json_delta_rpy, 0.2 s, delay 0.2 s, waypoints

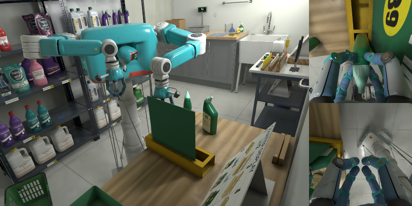R 381 -87 296, 0 0 -100, -99 16 0, 11, tips 0 -12 123, 12 0 123, 0 12 123, -12 0 123. L 496 97 216, 0 -1 -100, 95 -33 0, 25, tips 0 18 122, 17 0 122, 0 -20 123, -22 0 123. Base. Camera 1276 -155 666, -86 24 -44, 30 95 -8

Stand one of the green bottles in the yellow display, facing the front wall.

{"right": {"position": {"x": -0.3, "y": -0.2, "z": 0.1}, "grip": 0.08, "thumb": {"thumb_x": 0.0, "thumb_y": 0.2, "thumb_z": 0.0}, "index": {"index_x": -1.4, "index_y": 0.0, "index_z": -0.5}, "middle": {"middle_x": 0.0, "middle_y": -0.4, "middle_z": 0.0}, "ring": {"ring_x": 0.5, "ring_y": 0.0, "ring_z": -0.1}}, "left": {"position": {"x": 0.2, "y": -0.5, "z": -19.5}, "rotation": {"roll": 0.5, "pitch": -0.4, "yaw": 0.4}, "grip": 0.08, "thumb": {"thumb_x": 0.0, "thumb_y": -24.0, "thumb_z": -15.0}, "index": {"index_x": -33.0, "index_y": -2.0, "index_z": -24.1}, "middle": {"middle_x": 1.0, "middle_y": 39.0, "middle_z": -32.0}, "ring": {"ring_x": 39.0, "ring_y": -2.0, "ring_z": -28.0}}}
